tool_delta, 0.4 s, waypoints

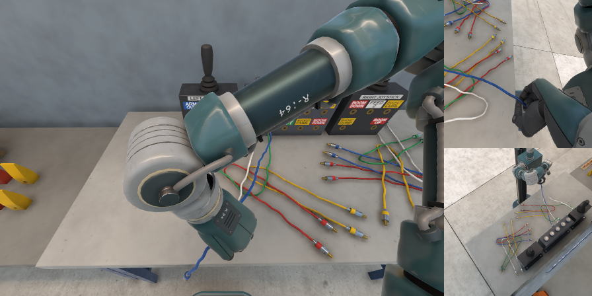R 4 346 130, -18 94 30, 84 31 -45, 0, tips 17 40 106, 20 48 107, 6 45 62, -10 43 56, -22 42 51. Base. Head 0 47. Camera 521, 0 73 68, 100 0 0

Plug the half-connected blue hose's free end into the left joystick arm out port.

R483489500502501503500t502516490i503486489m500500501r500500500l500500500 B500500500
